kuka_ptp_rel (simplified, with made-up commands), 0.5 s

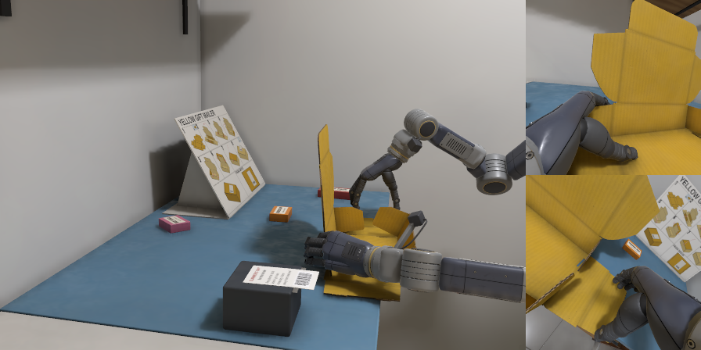R joints 40 56 -57 91 38 -87 25, 572 -208 873, -6 1 -100, 100 5 -6, 87, tips 15 -5 124, 21 100 125, 4 95 126, -13 100 122, -28 99 105. L joints 41 40 -59 66 106 -28 -27, 663 110 848, 32 -80 -51, -89 -6 -45, 66, tips 27 1 125, 21 -73 125, 4 -87 125, -12 -85 122, -27 -87 109. Torso joints 492. Base. Camera 608 1222 1253, 18 -96 -21, -98 -18 1

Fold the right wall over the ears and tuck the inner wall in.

R: PTP_REL {A1 22.79, A2 -16.32, A3 -7.22, A4 23.15, A5 0.61, A6 9.30, A7 -17.41}
R: GRIP(89.7)
R: SET_middle({middle_x 0.0, middle_y 2.3, middle_z 0.0})
L: PTP_REL {A1 -0.04, A2 0.12, A3 -0.03, A4 -0.06, A5 -0.04, A6 0.03, A7 0.17}
L: GRIP(80.9)
